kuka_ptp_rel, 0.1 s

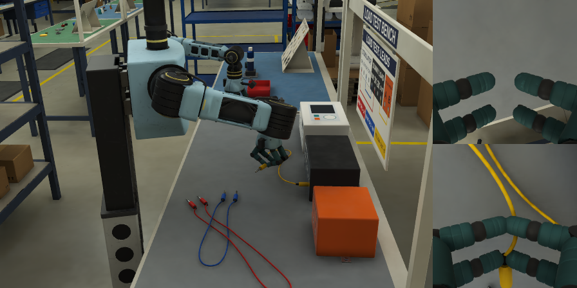R joints 74 10 -99 92 -110 76 -45, 401 46 50, 5 4 -100, 64 -77 0, 0, tips 19 -4 110, 19 6 110, -19 8 107, -19 -9 107. L joints 108 96 -118 121 -97 82 -103, 355 404 140, 0 0 -100, -63 -77 0, 16, tips 19 16 109, 19 -16 109, -19 -16 109, -19 16 109. Torso joints 812. Base. Camera 6 -1375 776, 14 91 -40, 99 -16 -4

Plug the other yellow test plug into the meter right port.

R: PTP_REL {A1 -0.58, A2 3.16, A3 0.63, A4 2.61, A5 -0.54, A6 1.13, A7 9.19}
